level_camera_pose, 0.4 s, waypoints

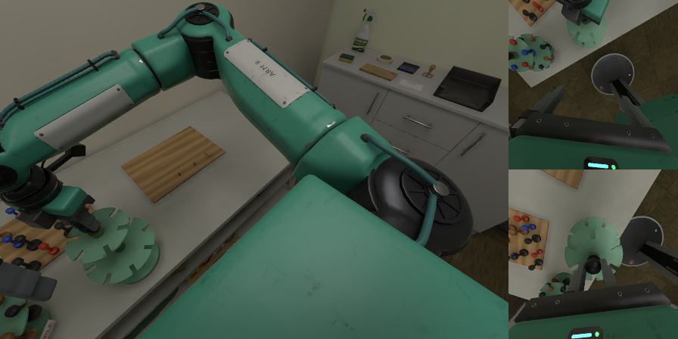R -367 426 193, 0 100 0, 99 0 -12, 29. L -286 252 32, 0 100 0, 99 0 14, 110. Base. Camera 682, 0 78 63, 100 0 0
R408607298500600500599500488029 L428563258500600500599500514110 B500500500

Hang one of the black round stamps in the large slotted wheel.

R408606298499600500599501487019
